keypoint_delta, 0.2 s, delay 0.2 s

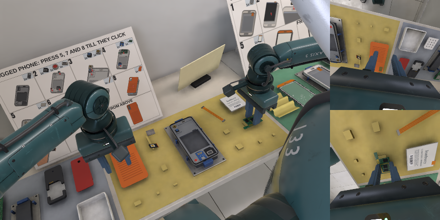R 195 580 516, 0 100 0, -42 0 91, 25. L -177 490 326, 0 100 0, -92 0 -39, 39. Base. Camera 1422, -9 70 70, 99 13 0

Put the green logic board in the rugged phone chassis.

R501498499498499504502499496 B500500500
